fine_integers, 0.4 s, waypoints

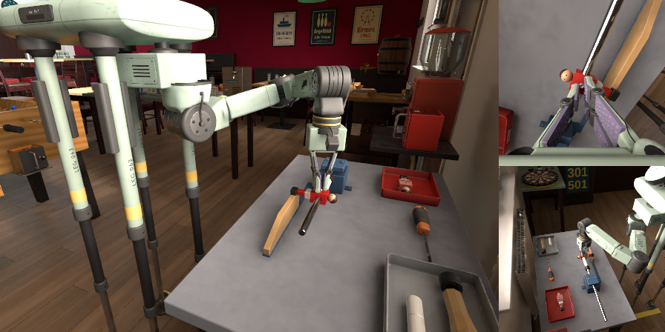R 596 19 877, 0 0 -100, -93 -37 0, 7. Base. Camera 700 -638 1177, -39 85 -36, 91 41 -1
59555,1905,87746,25943,-17647,13,738,0,0,0

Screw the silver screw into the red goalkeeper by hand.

60177,1880,87741,14512,-27811,-4,514,1,9,2
